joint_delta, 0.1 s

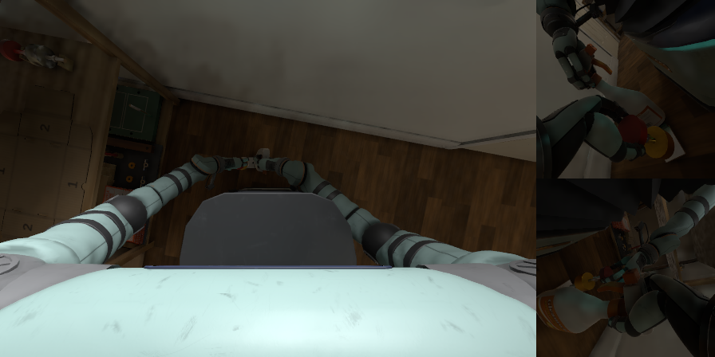R joints 20 9 -38 69 -130 19 75, 352 13 249, 41 9 -91, 1 99 11, 25, tips 15 20 104, 17 58 106, 4 55 105. L joints 30 22 -49 48 -69 24 48, 336 125 176, 9 -6 -99, -21 98 -8, 44, tips 13 -11 104, 19 -68 105, 3 -67 105. Torso joints 22. Base. Head 0 62. Camera 285 1 1034, -1 0 -100, 0 -100 0

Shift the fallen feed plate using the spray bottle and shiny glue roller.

R491502505517485510506485t502532487i501477492m501489496 L498512489521495490522485t502463488i498523495m501515495 B500500500
